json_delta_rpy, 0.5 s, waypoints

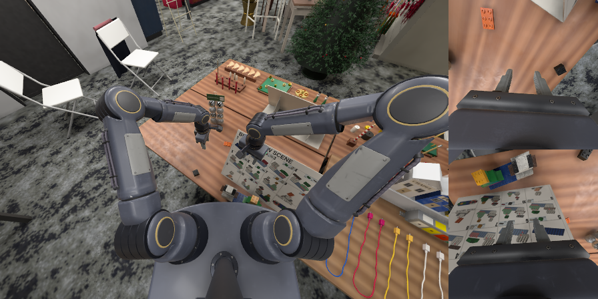R 363 -115 238, 0 0 -100, 62 78 0, 42. L 519 106 131, 0 0 -100, -97 25 0, 46. Base. Head 0 58. Camera 42 0 834, 53 0 -85, 0 -100 0

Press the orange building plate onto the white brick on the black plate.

{"right": {"position": {"x": 65.9, "y": -60.0, "z": 69.1}, "rotation": {"roll": -0.3, "pitch": -0.2, "yaw": -8.3}}, "left": {"position": {"x": 33.0, "y": -47.4, "z": -9.2}, "rotation": {"roll": 0.0, "pitch": -0.1, "yaw": 0.0}}, "head": {"pan": 0.1, "tilt": -0.1}}
